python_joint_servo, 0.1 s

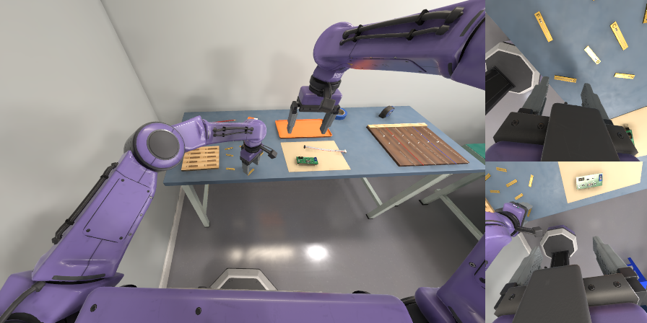R joints 157 3 12 86 17 -85 37, 531 -189 299, 0 0 -100, 0 -100 0, 94. L joints 107 -9 42 57 -23 -73 117, 573 -27 43, 0 0 -100, 77 -64 0, 61. Torso joints 713. Camera 127 2 624, 63 1 -77, 2 -100 0
right.servo_j([2.740, 0.052, 0.208, 1.504, 0.298, -1.489, 0.646])
right.gripper.move(0.094)
left.servo_j([1.860, -0.156, 0.738, 0.994, -0.408, -1.274, 2.044])
left.gripper.move(0.061)
torso.move(0.713)

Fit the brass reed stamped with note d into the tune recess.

right.servo_j([2.739, 0.051, 0.208, 1.503, 0.298, -1.490, 0.646])
left.servo_j([1.830, -0.166, 0.723, 0.980, -0.420, -1.249, 2.034])
